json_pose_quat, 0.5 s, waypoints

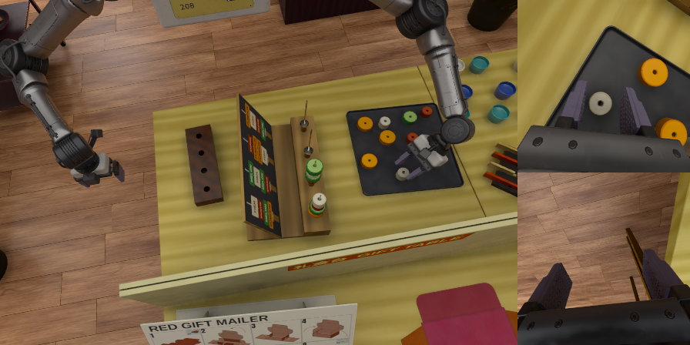R 376 -413 88, 0 0 -100, 0 100 0, 94. L 493 485 63, 20 -64 -74, -95 -31 0, 43. Base. Camera 877 36 1047, -41 1 -91, 15 99 -5
{"right": {"position": [0.376, -0.413, 0.088], "rotation": [0.000, 0.000, 1.000, -0.001], "gripper": 0.094}, "left": {"position": [0.493, 0.485, 0.063], "rotation": [0.212, 0.756, -0.549, 0.287], "gripper": 0.043}, "base": [0.000, 0.000, 0.000]}

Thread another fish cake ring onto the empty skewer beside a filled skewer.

{"left": {"position": [0.493, 0.484, 0.046], "gripper": 0.039}}
